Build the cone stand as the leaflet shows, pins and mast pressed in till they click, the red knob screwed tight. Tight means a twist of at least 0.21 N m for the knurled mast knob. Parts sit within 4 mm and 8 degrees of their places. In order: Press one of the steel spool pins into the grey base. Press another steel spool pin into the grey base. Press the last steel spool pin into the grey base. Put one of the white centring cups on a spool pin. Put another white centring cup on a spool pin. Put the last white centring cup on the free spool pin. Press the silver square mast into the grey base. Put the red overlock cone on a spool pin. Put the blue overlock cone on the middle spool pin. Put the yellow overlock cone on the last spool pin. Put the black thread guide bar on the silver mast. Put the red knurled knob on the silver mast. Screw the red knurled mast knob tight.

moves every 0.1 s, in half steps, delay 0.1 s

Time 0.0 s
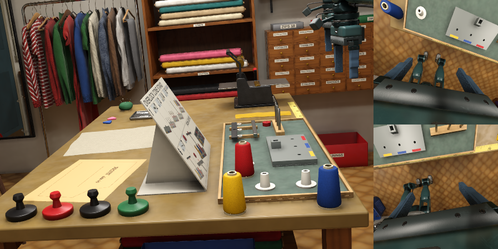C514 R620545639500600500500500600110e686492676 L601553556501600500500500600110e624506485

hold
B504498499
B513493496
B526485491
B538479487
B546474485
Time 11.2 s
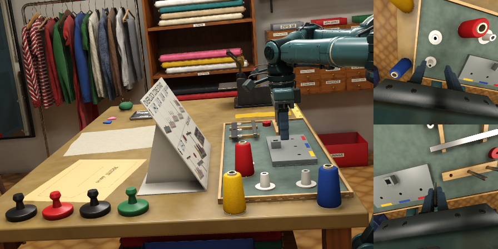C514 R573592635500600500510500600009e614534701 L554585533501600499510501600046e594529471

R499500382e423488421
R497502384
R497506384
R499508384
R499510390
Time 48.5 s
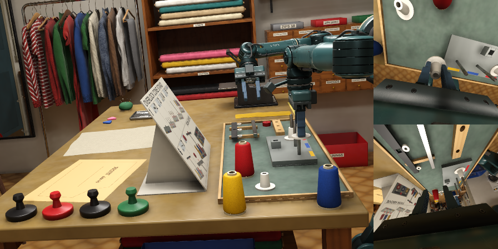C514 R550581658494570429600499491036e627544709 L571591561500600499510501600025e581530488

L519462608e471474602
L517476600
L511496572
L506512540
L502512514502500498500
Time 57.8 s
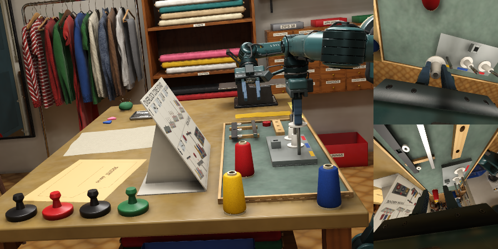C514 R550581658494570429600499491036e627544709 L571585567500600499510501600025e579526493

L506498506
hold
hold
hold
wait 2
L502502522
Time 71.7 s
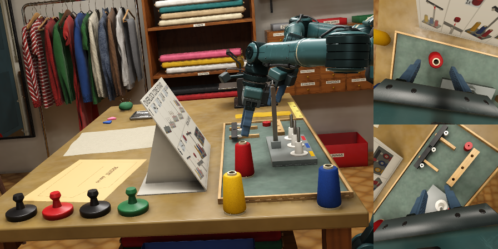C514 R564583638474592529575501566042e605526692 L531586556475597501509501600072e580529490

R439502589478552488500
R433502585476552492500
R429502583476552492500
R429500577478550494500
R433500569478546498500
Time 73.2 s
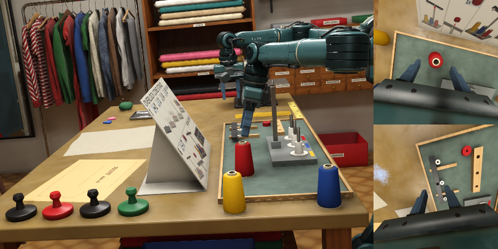C514 R533583675501600499600499490042e606533693 L531587556475597501509501600072e580529490

L488562502
L486560502
L488552502
L492534502
L496516500
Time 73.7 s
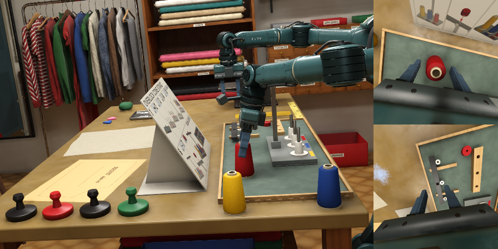C514 R533583675501600499600499490042e606533693 L528602557476597501509501600072e578536493

hold
hold
L500498500500500500469
hold
hold
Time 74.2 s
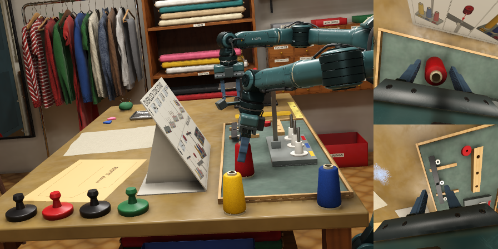C514 R533583675501600499600499490042e606533693 L527604557475597501509501600071e578537493

hold
hold
hold
hold
hold
L500480500
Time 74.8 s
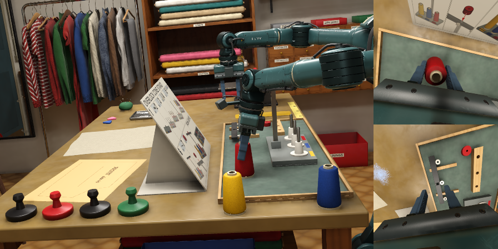C514 R533583675501600499600499490042e606533693 L527604557475597501509501600045e578537493

L502454500
L506424502
L514402508
L530396520e506446502
L550402531e506446506
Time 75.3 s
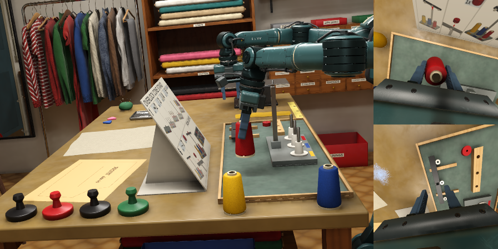C514 R533583675501600499600499490042e606533693 L529586558475597502509501600045e579531492

L573428545e502458514
L589458555e498468522
L597482561
L601492563
L601498567
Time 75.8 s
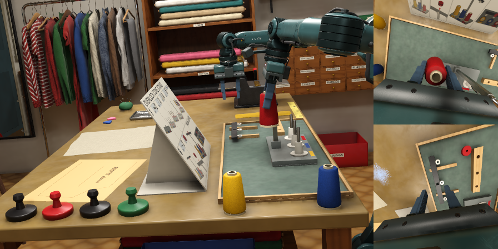C514 R533583675501600499600499490042e606533693 L551572572475597501509501600045e578520497

L597500569
L587498579
L573496591
L549496605
L529496614
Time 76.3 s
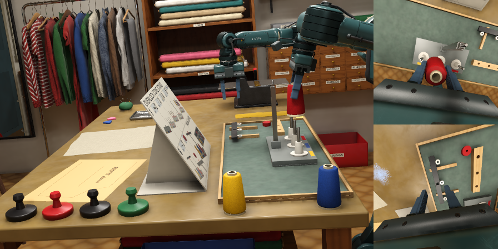C514 R533583675501600499600499490042e606533693 L574572595475597501509502600045e575515518

L513500610
L503506600502502500500
L499514570
L496518540
L496512518
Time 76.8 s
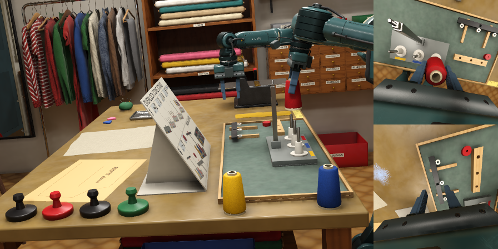C514 R533583676501600499600499490042e606533693 L576573620475597501510501600045e577516545

hold
hold
hold
hold
L496518500
L492536502
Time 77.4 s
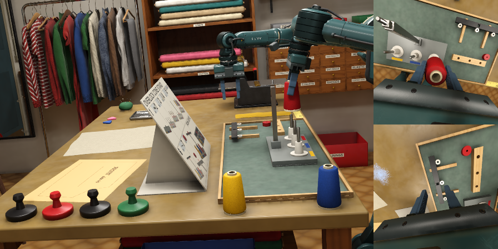C514 R533583675501600499600499490042e606533693 L576575621475597502510501599045e577517547

L494550502
L496558502
L500562500e496522506
L500560500
L500550500
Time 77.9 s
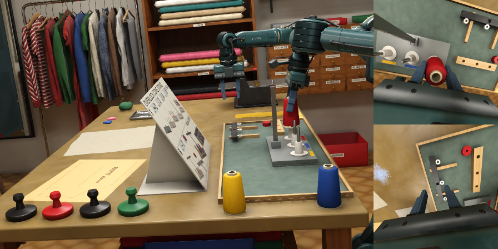C514 R533583675501600499600499490042e606533693 L575590622475597502510501599045e576523548

L500540500
L500528500
L500520500
hold
L500504500
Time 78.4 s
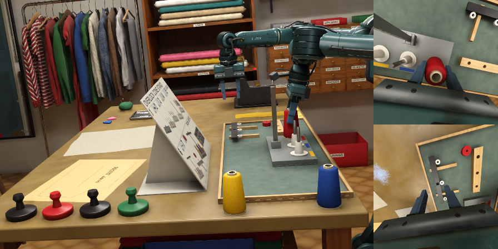C514 R533583675501600499600499490042e606533693 L575598621475597502510501599045e576528549

hold
hold
L500500500
hold
hold
hold
L500500500500500500515
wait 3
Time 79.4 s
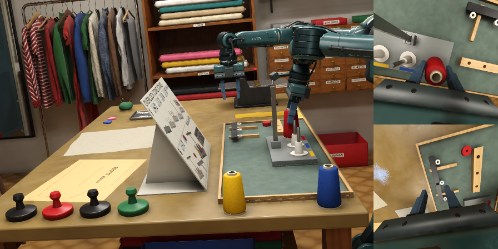C514 R533583675501600499600499490042e606533693 L575598621475597502510501599054e576528549

L502492500
L506476500
L510458498
L514444498
L514442494500498500512
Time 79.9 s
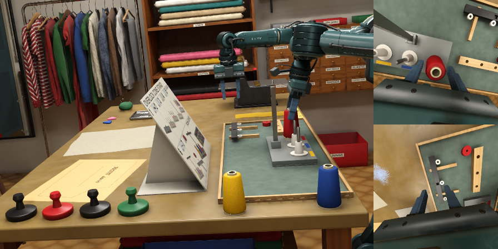C514 R533583675501600499600499490042e606533693 L576593621475597502510501599060e576525549

L510458482500492500500
L502476460500484502500
L495488426498474502500
L493494396500466502500
L491500378500460504500
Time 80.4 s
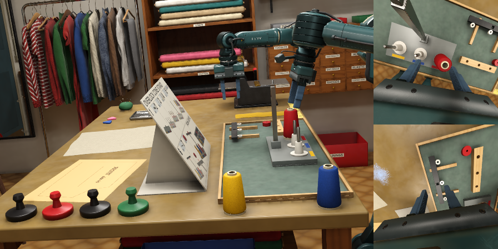C514 R533583675501600499600499490042e606533693 L578583612474597499498501600072e575519541

L489504370498456504500
L489506370498454504500
L488506368498454504500
L488506368498454504500
L488508368496454502500e527498392
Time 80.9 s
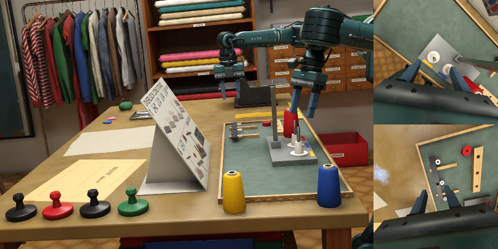C514 R533583675501600499600499490042e606533693 L576584577473595488459500591072e575517513

L488508368496456502500e537500392
L488508368496456502500e545510391
L488508366496454504500e555516391
L488510366496454504500e565520397
L490508368496456502500e575524401
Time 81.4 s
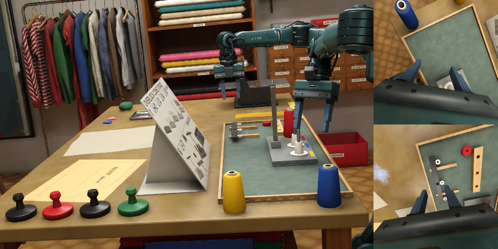C514 R533583675501600499600499490042e606532693 L574586541478594475425500566072e586519482

L493508370496456502500e581526411
L493508378494458502500
L493506398494464500500
L493504428496476500500
L495502456498486500500
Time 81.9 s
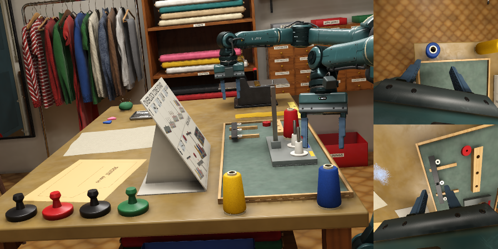C514 R533583675501600499600499490042e606533693 L573588509489593465405501532072e607526460

L498500480498492500500
hold
L498500500
hold
hold
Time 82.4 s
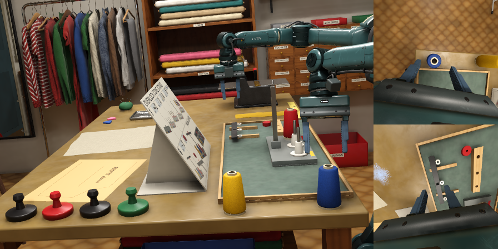C514 R533583675501600499600499490042e606533693 L572589503492593463403501525072e611528457

L502522494
L502546486
L500560482
L496560480
L496552482
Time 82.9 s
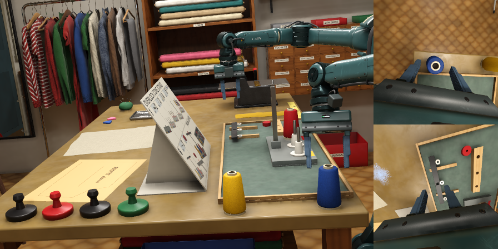C514 R533583675501600499600499490042e606533693 L572599500492593463403501525072e612531457

L496542486
L498524492
L500508498
hold
L500500500500500500470
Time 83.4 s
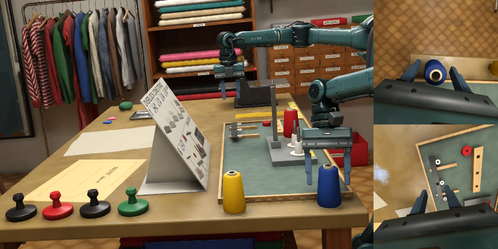C514 R533583675501600499600499490042e606533693 L572606497492593463403501525072e613534456

L500500500
hold
hold
hold
hold
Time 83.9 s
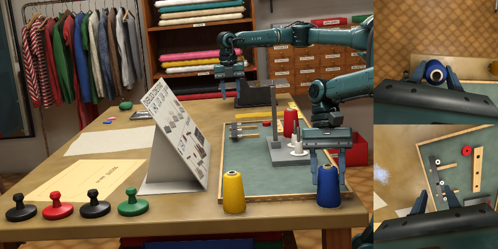C514 R533583675501600499600499490042e606533693 L572606497492593463403501525047e613534456

hold
L500500500500500500494
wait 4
L500478502500502500500
L500454508500504500500
L500436534500512500500e488470508
L501430564500520500500
L501436590500522500500
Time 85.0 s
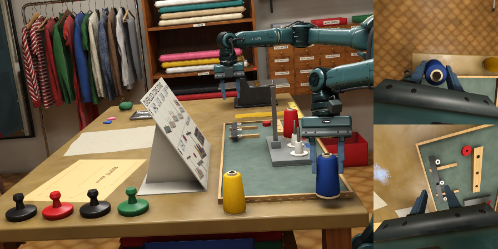C514 R533583675501600499600499490042e606533693 L572598501490593464404501529047e612531456

L503446608500524500500
L503454614500526500500
L505462618502526500500e427452589
L505468620502524498500
L503470620500524500500
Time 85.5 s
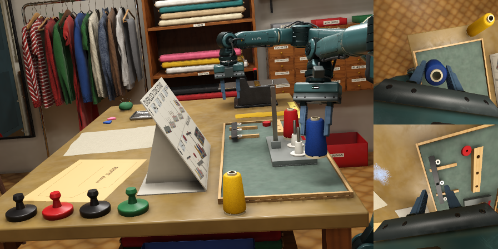C514 R533583675501600499600499490042e606533693 L572583529482593467414501551047e593519474

L503472620500524500500
L503474622502526500500
L503474622502526500500e469476608
L505476622502526500500e479478610
L505480622502524500500e487486608
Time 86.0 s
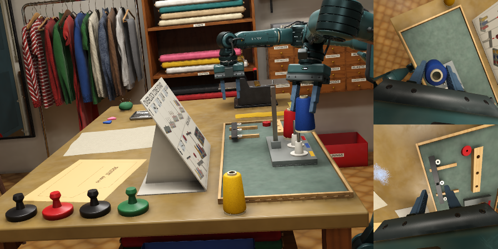C514 R533583675501600499600499490042e606532693 L572575562475593472428501569047e579511504

L503484620500524500500e493494606
L503490614500524500500e499498600
L503498604502522500500
L501508572502516500500
L498516540502510500500
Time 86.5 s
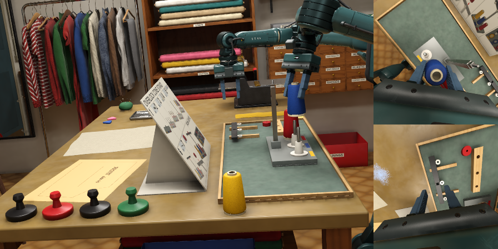C514 R533583675501600499600499490042e606532693 L573572594470593478445502584047e577509533

L498514516
L498506504500502500500
hold
hold
hold
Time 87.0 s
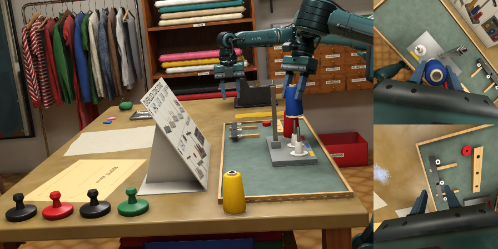C514 R533583675501600499600499490042e606532693 L573574599469593480449501586047e577511538

hold
L500518498500500502500
L500538496
L500552496
L500558500
L500560500
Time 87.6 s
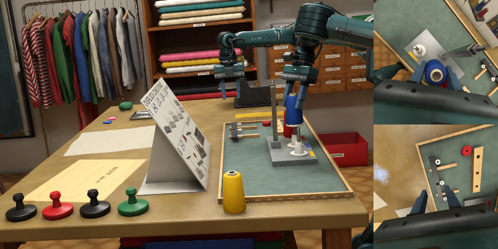C514 R533583675501600499600499490042e606532693 L572583598468593480449501586047e576514538

L502558500
L502550500
L500540500
L500528500
L500520502
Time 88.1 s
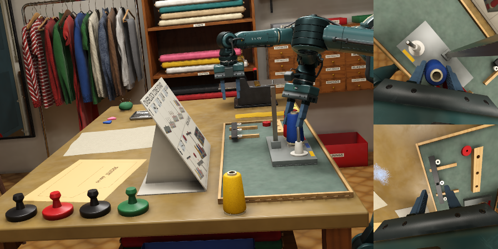C514 R533583675501600499600499490042e606532693 L573597598468593480449501586047e574522540

L500510500
hold
hold
L500500500
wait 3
L500500500500500500513
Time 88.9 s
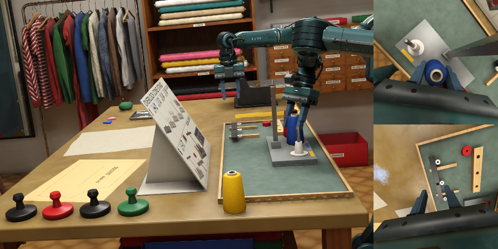C514 R533583675501600499600499490042e606532693 L573598599468593480449501586047e574523541

hold
hold
hold
L502494502
L508476504
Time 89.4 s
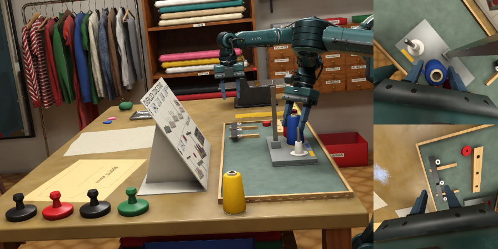C514 R533583675501600499600499490042e606532693 L573598599468593480449501586060e574523541

L514458506
L518446510
L516440504500500500512
L510444488
L496456460500500498500
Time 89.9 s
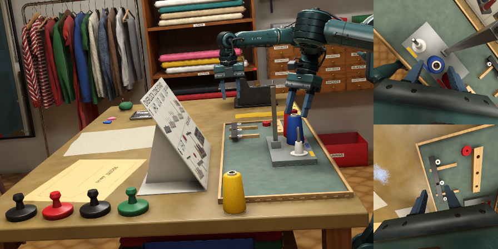C514 R533583675501600499600499490042e606532693 L576587600468593480449501586064e576517541

L477474424
L463490396502500496500
L457502384
L453508385500500498500
L449510389500500496500
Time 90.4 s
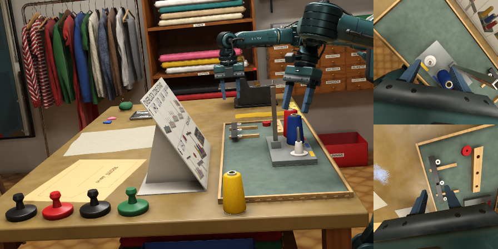C514 R533583675501600499600499490042e606532693 L570581579470594482450501586072e575514516

L443512391502500496500
L437512391e539516392
L433510395500498496500e543512403
L427508399500498496500
L423508401500500498500
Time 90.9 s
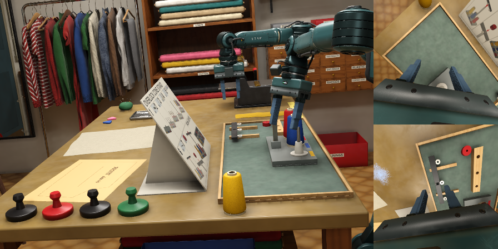C514 R533583675501600499600499490042e606532693 L555584548474595484449501586072e584519486

L421510403502500498500
L419508407502500496500
L417508409
L417508411500500498500
L421508415502500498500
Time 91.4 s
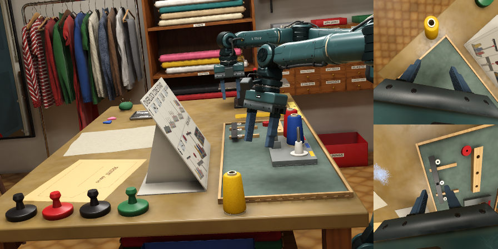C514 R533583675501600499600499490042e606532693 L534586522477596485449501586072e593525472

L431506427502500498500
L451504449e494500506
L470502472
L486498490
L496500498500500500500
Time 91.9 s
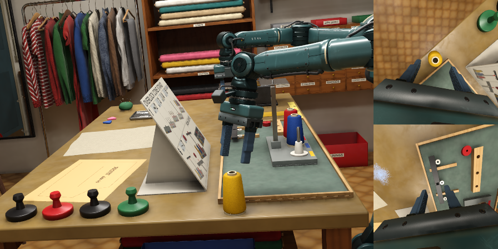C514 R533583675501600499600499490042e606532693 L518588504479597486449501586072e593527472

hold
hold
hold
L500524498
L496548496
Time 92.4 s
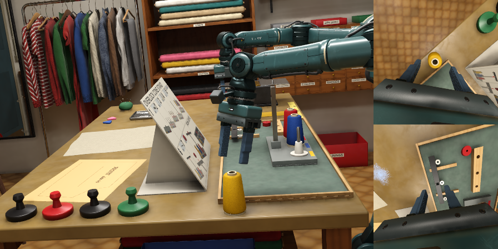C514 R533583675501600499600499490042e606532693 L518589504478597486449501586072e592527472

L492562494
L490562494
L490556494
L492544496
L494524498
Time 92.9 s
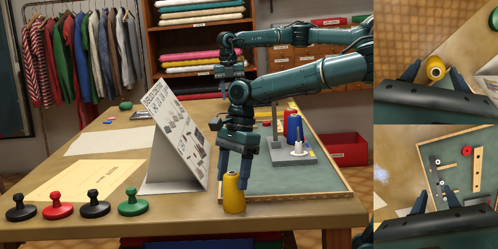C514 R533583675501600499600499490042e606532693 L516604502479597486449501586072e590533473

L498508500
hold
L502500500500500500469
hold
hold
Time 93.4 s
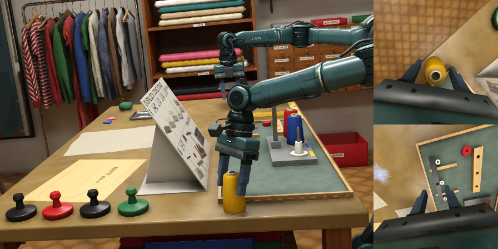C514 R533583675501600499600499490042e606532693 L515606502479597486449501586064e590534474

hold
hold
hold
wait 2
L500478502
L506458508
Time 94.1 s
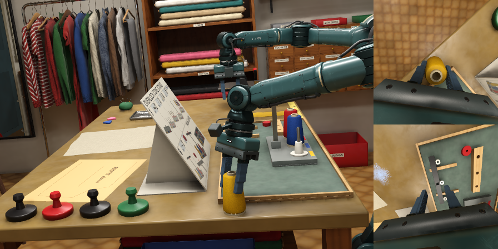C514 R533583675501600499600499490042e606532693 L515606502479597486449501586045e590534474

L524444532
L545442557
L561446579e502464504
L571454591e498470508
L575460595e490474518
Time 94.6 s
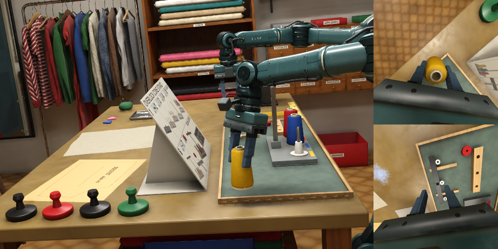C514 R533583675501600499600499490042e606532693 L524593514478597486449501586045e591528473

L575462597
L575466599
L577468599
L577468599
L577470599e473466562
